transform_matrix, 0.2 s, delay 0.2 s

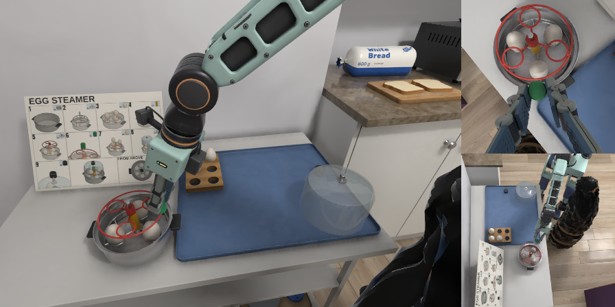R 721 -8 174, 38 -2 -92, -5 -100 0, 24. Base. Camera 485 306 544, 21 -79 -57, -97 -25 0
matrix: 0.924 -0.045 0.380 0.721 -0.040 -0.999 -0.020 -0.008 0.381 0.003 -0.925 0.174; gripper: 0.024
base: 0.000 0.000 0.000

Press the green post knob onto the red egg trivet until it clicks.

matrix: 0.921 -0.036 0.388 0.808 -0.032 -0.999 -0.018 -0.015 0.388 0.004 -0.922 0.193; gripper: 0.014
